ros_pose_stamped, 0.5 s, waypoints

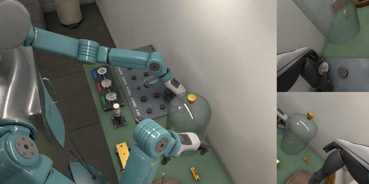R 478 -284 218, 0 0 -100, 100 0 0, 96, tips 15 -12 123, 21 106 124, 4 106 125. L 616 41 4, 0 -1 -100, -70 71 -1, 21, tips 17 -22 106, 17 -71 107, 6 -44 67. Base. Camera 261 -584 955, 18 61 -77, 94 -33 -4
right_pose: {position: {x: 0.4776, y: -0.2837, z: 0.2182}, orientation: {x: 0.707, y: 0.707, z: 0.000, w: 0.000}}
right_gripper: {position: 0.0960}
right_thumb: {thumb_x: 0.0150, thumb_y: -0.0120, thumb_z: 0.1231}
right_index: {index_x: 0.0212, index_y: 0.1056, index_z: 0.1243}
right_middle: {middle_x: 0.0040, middle_y: 0.1063, middle_z: 0.1253}
left_pose: {position: {x: 0.6164, y: 0.0414, z: 0.0037}, orientation: {x: -0.380, y: 0.925, z: -0.003, w: 0.000}}
left_gripper: {position: 0.0209}
left_thumb: {thumb_x: 0.0170, thumb_y: -0.0216, thumb_z: 0.1062}
left_index: {index_x: 0.0172, index_y: -0.0714, index_z: 0.1075}
left_middle: {middle_x: 0.0060, middle_y: -0.0437, middle_z: 0.0671}
base: {forward: 0.0000, left: 0.0000, turn_left: 0.000}

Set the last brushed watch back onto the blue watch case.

right_pose: {position: {x: 0.4779, y: -0.2836, z: 0.2183}, orientation: {x: 0.707, y: 0.707, z: 0.000, w: 0.000}}
left_pose: {position: {x: 0.5883, y: 0.0731, z: 0.0384}, orientation: {x: -0.384, y: 0.923, z: 0.001, w: 0.000}}
left_gripper: {position: 0.0061}
left_thumb: {thumb_x: 0.0167, thumb_y: -0.0240, thumb_z: 0.1052}
left_index: {index_x: 0.0178, index_y: -0.0673, index_z: 0.1062}
left_middle: {middle_x: 0.0060, middle_y: -0.0437, middle_z: 0.0670}
